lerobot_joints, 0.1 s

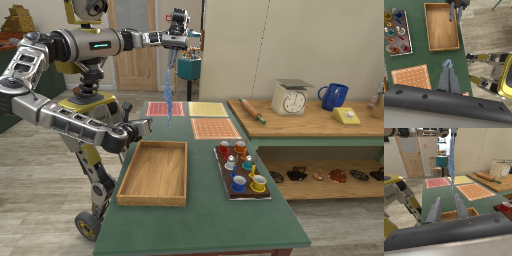R joints 67 48 -92 73 -12 75 -125, 441 -133 193, -24 96 -15, 93 27 23, 30. L joints 95 49 -71 111 109 -86 -16, 403 115 359, 6 -42 -91, -99 -15 1, 2. Torso joints 428. Base. Camera 909 -700 543, -38 80 -46, 89 45 4
{"right_j1.pos": 67.3, "right_j2.pos": 48.5, "right_j3.pos": -92.4, "right_j4.pos": 72.7, "right_j5.pos": -12.3, "right_j6.pos": 75.5, "right_j7.pos": -125.0, "right_grip.pos": 27, "left_j1.pos": 94.8, "left_j2.pos": 49.3, "left_j3.pos": -70.7, "left_j4.pos": 110.9, "left_j5.pos": 109.3, "left_j6.pos": -86.3, "left_j7.pos": -15.8, "left_grip.pos": 2, "t1.pos": 427.5, "forward.pos": 0.0, "left.pos": 0.0, "turn_left.pos": 0.0}

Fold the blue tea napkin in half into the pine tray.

{"right_j1.pos": 67.4, "right_j2.pos": 48.4, "right_j3.pos": -92.5, "right_j4.pos": 72.4, "right_j5.pos": -12.2, "right_j6.pos": 75.7, "right_j7.pos": -124.4, "right_grip.pos": 27, "left_j1.pos": 95.2, "left_j2.pos": 48.2, "left_j3.pos": -70.8, "left_j4.pos": 110.1, "left_j5.pos": 109.5, "left_j6.pos": -87.7, "left_j7.pos": -17.9, "left_grip.pos": 0, "t1.pos": 427.5, "forward.pos": 0.0, "left.pos": 0.0, "turn_left.pos": 0.0}
